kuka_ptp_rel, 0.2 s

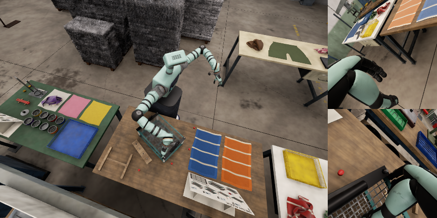R joints -33 102 23 98 103 -89 124, 347 -604 962, -2 22 -98, 5 -97 -22, 54, tips 13 -2 105, 9 92 101, 5 37 62. L joints 65 93 -51 121 98 -67 54, 472 291 1052, 0 0 -100, -96 28 0, 40, tips 13 -13 105, 18 -66 105, 4 -65 105. Torso joints 253. Base. Camera 463 -874 2125, -25 47 -85, 86 51 2

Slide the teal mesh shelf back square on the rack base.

R: PTP_REL {A1 1.00, A2 3.88, A3 -3.07, A4 0.99, A5 0.73, A6 3.80, A7 -0.57}
R: GRIP(37.9)
R: SET_index({index_x 0.8, index_y -4.6, index_z 0.5})
L: PTP_REL {A1 -0.08, A2 0.16, A3 0.04, A4 0.08, A5 0.02, A6 0.15, A7 -0.09}
L: GRIP(40.5)
